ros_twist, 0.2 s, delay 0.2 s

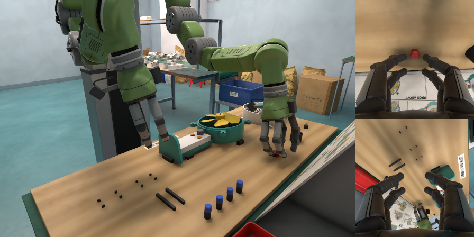R 483 -219 142, 13 22 -97, -87 49 0, 43, tips 18 -30 147, 18 29 146, -18 29 146, -18 -30 146. L 636 100 40, 27 -2 -96, 7 100 0, 32, tips 18 24 147, 18 -24 147, -18 -24 146, -18 24 147. Base. Camera 853 -475 351, -70 61 -37, 67 75 -2

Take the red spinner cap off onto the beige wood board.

right_twist: {linear: {x: 0.000, y: 0.000, z: 0.000}, angular: {x: 0.00, y: 0.00, z: 0.00}}
right_gripper: {position: 0.044}
right_thumb: {thumb_x: 0.000, thumb_y: 0.000, thumb_z: 0.000}
right_index: {index_x: 0.000, index_y: 0.000, index_z: 0.000}
right_middle: {middle_x: 0.000, middle_y: 0.000, middle_z: 0.000}
right_ring: {ring_x: 0.000, ring_y: 0.000, ring_z: 0.000}
left_twist: {linear: {x: -0.001, y: -0.001, z: -0.005}, angular: {x: 0.00, y: 0.00, z: 0.00}}
left_gripper: {position: 0.017}
left_thumb: {thumb_x: 0.000, thumb_y: -0.013, thumb_z: 0.000}
left_index: {index_x: 0.000, index_y: 0.010, index_z: 0.000}
left_middle: {middle_x: 0.000, middle_y: 0.012, middle_z: 0.000}
left_ring: {ring_x: 0.000, ring_y: -0.013, ring_z: 0.000}
cmd_vel: {linear: {x: 0.000, y: 0.000}, angular: {z: 0.00}}
